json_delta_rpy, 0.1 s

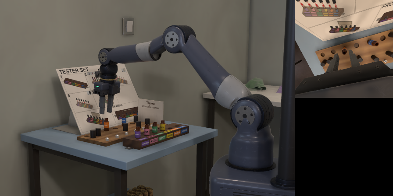R 670 -173 900, 10 -2 -99, -30 -95 -1, 34. Base. Camera -87 1387 1240, 34 -93 -16, -94 -34 0

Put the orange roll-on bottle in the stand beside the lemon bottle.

{"arm": {"position": {"x": 0.0, "y": 0.3, "z": -4.6}}}
